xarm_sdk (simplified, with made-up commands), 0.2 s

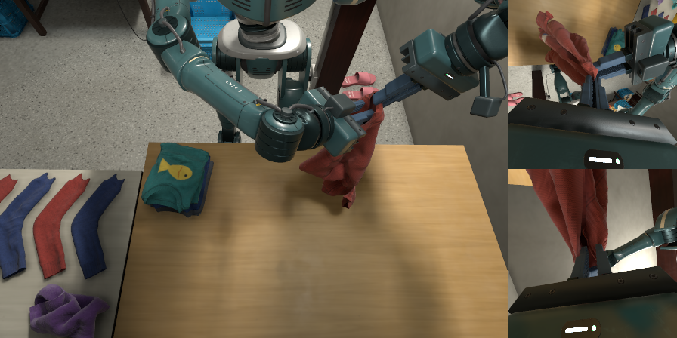R 486 163 418, -50 78 -37, -84 -54 0, 15. L 486 187 455, -9 -49 -87, -5 -87 50, 3. Base. Camera 817 -41 859, -43 2 -90, 0 100 2
right.set_servo_cartesian([485.5, 163.4, 418.1, 180.0, 68.1, -57.6])
right.set_gripper_position(112)
left.set_servo_cartesian([486.0, 187.0, 454.6, 150.2, 3.1, -5.0])
left.set_gripper_position(22)
base.move(0.0, 0.0, 0.0)

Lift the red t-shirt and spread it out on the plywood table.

right.set_servo_cartesian([485.7, 163.3, 418.1, 179.9, 68.1, -57.7])
left.set_servo_cartesian([485.9, 187.2, 454.7, 150.2, 3.1, -5.1])
left.set_gripper_position(42)
base.move(-0.1, -0.1, 0.0)
